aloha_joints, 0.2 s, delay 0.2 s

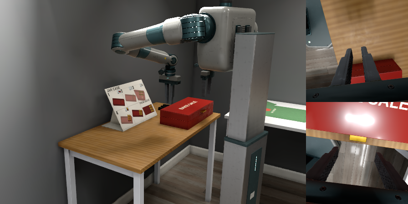R joints 70 73 -104 129 -118 68 51, 386 -386 211, 0 0 -100, 19 -98 0, 84. L joints 80 12 -112 117 -110 73 30, 411 -17 218, 0 0 -100, 99 17 0, 21. Torso joints 935. Base. Camera -736 1334 700, 66 -70 -26, -72 -69 1
[1.396, 0.203, -1.956, 2.036, -1.928, 1.283, 0.521, 0.16, 1.214, 1.280, -1.821, 2.253, -2.058, 1.194, 0.889, 0.66, 0.935, 0.000, 0.000, 0.000]

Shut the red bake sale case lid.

done
